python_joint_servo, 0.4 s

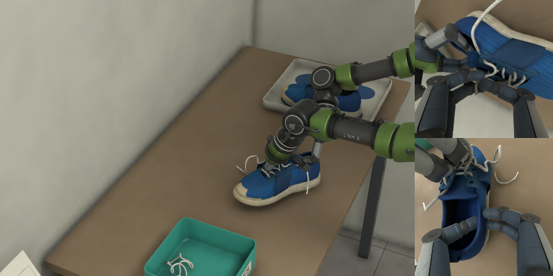R joints -11 9 57 56 -81 12, 488 16 56, 37 55 -75, 82 -57 0, 1, tips 0 -11 128, 12 7 130, -12 8 132. L joints -9 -4 87 -4 -58 -90, 503 75 107, 22 -64 -73, 40 75 -53, 0, tips 0 -1 127, 12 -7 128, -12 -1 131. Torso joints 822. Base. Camera 23 1437 1213, 37 -72 -59, -89 -45 -1
right.servo_j([-0.190, 0.150, 0.991, 0.974, -1.415, 0.210])
right.gripper.move(0.001)
right.move_thumb(0.000, -0.011, 0.128)
right.move_index(0.012, 0.007, 0.130)
right.move_middle(-0.012, 0.008, 0.132)
left.servo_j([-0.164, -0.067, 1.516, -0.072, -1.008, -1.563])
left.gripper.move(0.000)
left.move_thumb(0.000, -0.001, 0.127)
left.move_index(0.012, -0.007, 0.128)
left.move_middle(-0.012, -0.001, 0.131)
torso.move(0.822)
base.move(0.000, 0.000, 0.000)

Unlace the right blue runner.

right.servo_j([-0.187, 0.144, 0.974, 0.972, -1.404, 0.178])
right.gripper.move(0.000)
right.move_thumb(0.000, 0.004, 0.118)
right.move_index(0.012, -0.005, 0.124)
right.move_middle(-0.012, -0.006, 0.122)
left.servo_j([-0.170, -0.070, 1.517, -0.076, -1.007, -1.556])
left.move_thumb(0.000, -0.014, 0.116)
left.move_index(0.012, 0.004, 0.122)
left.move_middle(-0.012, 0.012, 0.121)
